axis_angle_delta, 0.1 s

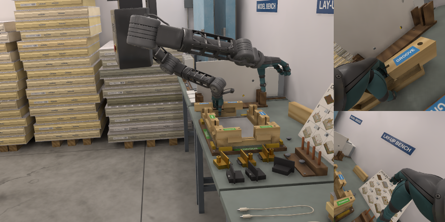R 479 -502 362, 40 14 -91, 86 30 42, 96, tips 15 -12 123, 21 106 124, 4 106 125, -13 107 122. L 509 178 28, 0 0 -100, -26 -96 -1, 40, tips 15 -20 124, 24 -75 125, 6 -75 125, -10 -41 66. Base. Camera -177 -1660 657, 18 94 -30, 98 -21 -6

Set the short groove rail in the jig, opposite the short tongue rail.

right position: 0.0 0.0 0.0; thumb: 0.0 0.0 0.0; index: 0.0 0.0 0.0; ring: 0.0 0.0 0.0
left position: 0.0 0.0 0.0; gripper: 1.4; thumb: 0.2 -2.3 -0.5; index: -0.1 1.2 -0.2; middle: -0.1 1.1 -0.3; ring: 0.0 0.0 -0.3
base: 0.0 0.0 0.0
